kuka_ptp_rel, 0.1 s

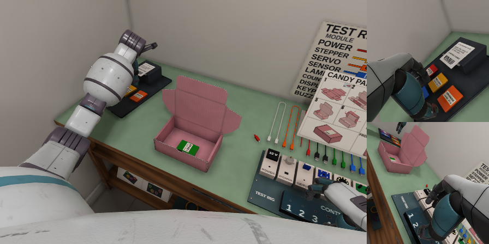R joints 62 55 -51 127 56 -54 8, 598 -90 965, 17 13 -98, 58 79 21, 60, tips 21 18 153, 30 98 155, 5 98 154. L joints 46 46 10 79 6 -97 59, 651 806 939, 0 -2 -100, -11 -99 2, 62, tips 21 -17 153, 30 -99 155, 6 -99 155. Torso joints 490. Base. Camera 167 28 1558, 51 46 -72, 68 -74 1

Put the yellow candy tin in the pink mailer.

R: GRIP(60.2)
L: PTP_REL {A1 3.02, A2 -0.17, A3 -1.09, A4 -5.26, A5 -1.45, A6 1.65, A7 0.96}
L: GRIP(61.7)
